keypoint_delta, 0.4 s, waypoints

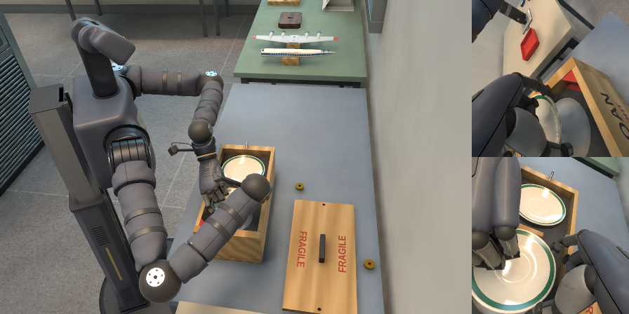R -28 899 810, -23 97 5, 30 2 95, 44, tips 14 5 124, 23 87 125, 5 40 64, -10 40 66, -21 39 60. L -117 896 827, 30 95 -4, 7 2 100, 43, tips 18 -5 124, 24 -86 125, 5 -40 64, -10 -40 66, -22 -39 60. Base. Camera 1054, -5 66 75, 100 7 0

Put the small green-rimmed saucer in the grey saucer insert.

R503539499503501503499501494t502502500i501498500m500500500r500500500l500500501 L499539499499500497501500506t495497500i500501500m500500500r500500500l500500500 B500500500
